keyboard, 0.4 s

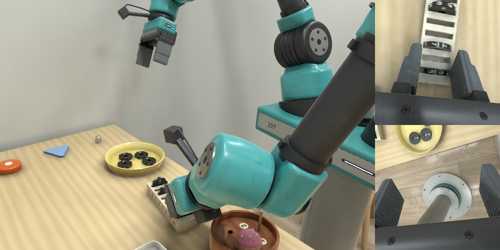R -90 174 871, -20 89 -42, -53 26 81, 94. L 4 352 497, -33 71 62, 88 -1 48, 37. Camera 399, 1 38 93, 100 -3 0

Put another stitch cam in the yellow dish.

L> r5 x7
